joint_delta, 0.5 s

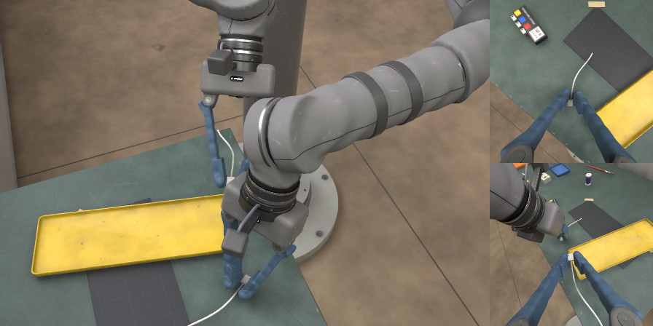R joints 100 7 -115 104 -157 81 -99, 582 77 951, 69 12 -72, 18 -98 0, 10. L joints 70 26 -75 75 -143 88 2, 697 126 874, 32 -12 -94, -34 -94 1, 9. Camera 964 209 1505, -59 -17 -79, -28 96 0

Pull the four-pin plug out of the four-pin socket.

R500500500500501500500490 L496500499503494495506517
